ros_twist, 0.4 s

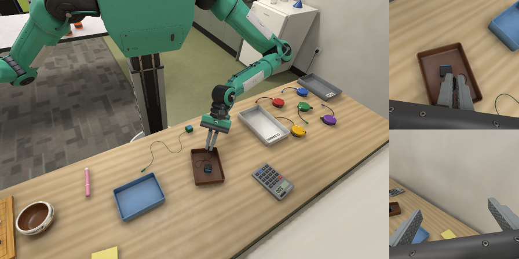R 409 -504 1268, 80 59 -12, 58 -71 40, 110. L 495 88 936, 45 -43 -78, -69 -73 0, 7. Camera 860 -180 1542, -58 31 -75, 41 91 6

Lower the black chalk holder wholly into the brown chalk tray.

right_twist: {linear: {x: 0.000, y: 0.000, z: 0.000}, angular: {x: 0.00, y: 0.00, z: 0.00}}
right_gripper: {position: 0.110}
left_twist: {linear: {x: -0.021, y: -0.004, z: -0.163}, angular: {x: 0.00, y: 0.00, z: 0.02}}
left_gripper: {position: 0.004}
